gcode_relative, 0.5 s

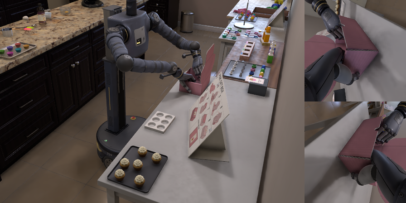R 563 -88 20, 60 -1 -80, -10 99 -9, 5, tips 12 38 123, 21 58 124, 4 59 124, -12 58 120, -28 60 109. L 547 123 32, 59 3 -81, -11 99 -4, 22, tips 12 -34 123, 20 -72 126, 3 -70 125, -13 -68 122, -28 -68 110. Base. Camera 1233 -1685 964, -44 74 -52, 85 52 3

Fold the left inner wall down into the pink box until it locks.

T1 G91 G1 X0.0 Y0.0 Z0.0 A0.0 B0.0 C0.0 S0.0
T2 G91 G1 X0.1 Y0.2 Z0.6 A0.0 B0.0 C0.0 S0.0
T2 M100 (thumb) 6.2 -26.4 -11.1
T2 M100 (index) 0.3 16.5 -4.4
T2 M100 (middle) 1.2 7.2 -2.1
T2 M100 (ring) 0.5 5.6 -1.4
